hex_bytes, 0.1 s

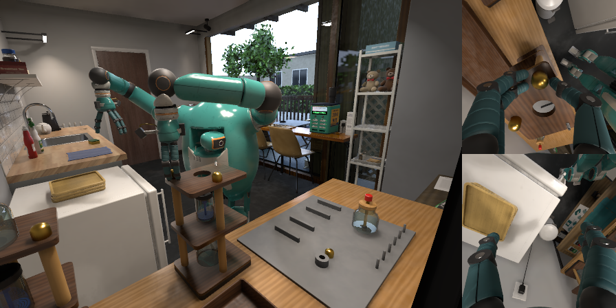R -557 158 1002, -1 100 0, 95 1 -31, 126, tips 0 -75 146, 12 74 147, -12 74 147. L -169 215 584, 0 100 0, -16 0 99, 33, tips 0 25 145, 12 -25 147, -12 -24 147. Base. Camera 1315, -1 28 96, 100 5 0

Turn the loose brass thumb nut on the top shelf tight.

8008008008008008000008008008008008008008008008007FB8037FF8077F854DBD8800800800800800800800800800800800800
